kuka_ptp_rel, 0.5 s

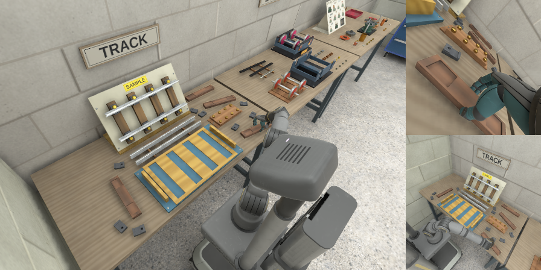R joints 67 34 0 82 40 49 -77, 345 -444 19, 0 0 -100, 97 -23 0, 37, tips 13 14 104, 18 63 105, 3 64 105. Torso joints 419. Base. Camera -77 473 969, 46 -49 -74, -69 -72 4

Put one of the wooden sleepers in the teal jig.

PTP_REL {A1 -0.27, A2 -0.61, A3 -0.29, A4 -0.66, A5 -0.51, A6 0.99, A7 1.03}
GRIP(21.4)
SET_thumb({thumb_x 0.4, thumb_y 5.2, thumb_z -2.1})
SET_index({index_x -0.4, index_y -5.2, index_z -1.5})
SET_middle({middle_x -0.1, middle_y -3.8, middle_z -0.9})
